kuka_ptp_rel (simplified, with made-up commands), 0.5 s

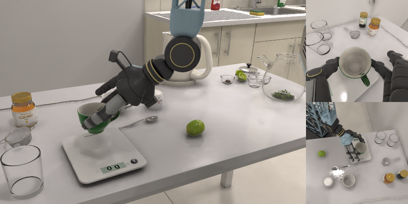R joints -82 52 4 126 -15 -48 87, 51 694 862, -16 77 -62, 98 20 0, 76, tips 0 -56 176, 30 95 176, 0 43 178, -30 95 176. Torso joints 576. Camera -569 316 1202, 86 31 -40, 34 -94 1

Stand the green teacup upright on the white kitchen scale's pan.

PTP_REL {A1 -0.80, A2 3.61, A3 0.20, A4 0.11, A5 2.12, A6 -3.74, A7 -1.61}
GRIP(61.0)
